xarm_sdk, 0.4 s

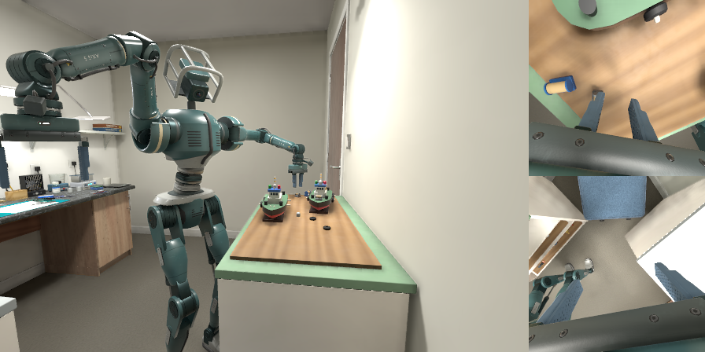R 355 -579 264, 0 0 -100, 0 -100 0, 110. L 294 517 93, 0 -1 -100, -28 -96 1, 37. Base. Camera 995 -687 330, -61 78 -13, 79 62 0
right.set_servo_cartesian([355.3, -579.2, 264.2, -180.0, -0.1, 0.1])
right.set_gripper_position(850)
left.set_servo_cartesian([294.1, 517.3, 93.5, 179.7, -0.1, -16.1])
left.set_gripper_position(288)
base.move(0.0, 0.0, 0.0)

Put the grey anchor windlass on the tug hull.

right.set_servo_cartesian([355.5, -579.4, 264.1, -180.0, -0.1, 0.1])
left.set_servo_cartesian([270.6, 559.7, 58.1, 180.0, 0.1, -11.4])
